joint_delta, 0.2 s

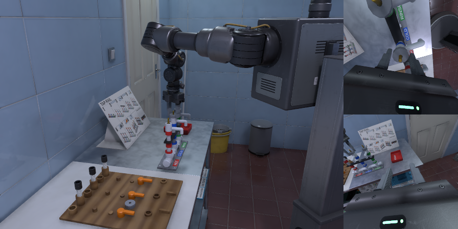R joints 80 54 -123 105 20 -7 -104, 604 -215 294, 66 67 -35, 71 -70 0, 48. L joints 96 32 -121 86 -62 7 -103, 568 301 225, 0 0 -100, -92 -39 0, 47. Torso joints 933. Camera -646 788 682, 88 -35 -33, -37 -93 -1

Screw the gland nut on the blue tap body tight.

L472514560494456474801500
